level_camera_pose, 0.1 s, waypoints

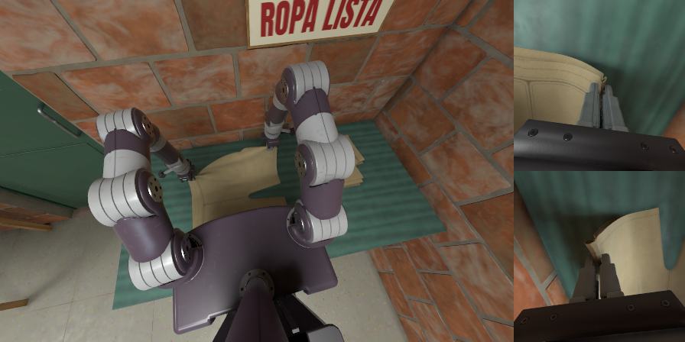R 63 699 498, -2 99 11, 19 11 -98, 10. L -328 788 372, -2 99 11, -19 -11 98, 7. Base. Camera 1653, 0 89 46, 100 0 0
R516675374498599511519511402010 L418697343498599511481489598007 B500500500

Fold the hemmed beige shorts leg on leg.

R518672369498599511519511402006 L418694341498599512481488597008 B501500500
